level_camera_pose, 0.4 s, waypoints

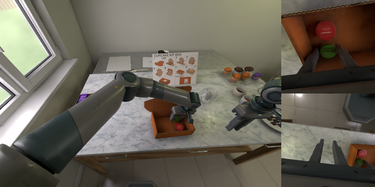R 474 514 265, 0 100 -1, -100 0 -4, 30. L 247 653 406, -3 98 21, -99 0 -12, 63. Base. Camera 1576, 0 70 71, 100 0 0
R619629316500600499400500496030 L562663351497598521401500488063 B500500500

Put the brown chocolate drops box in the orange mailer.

R618629316500600499400500496030 L560647349497598521401500487063
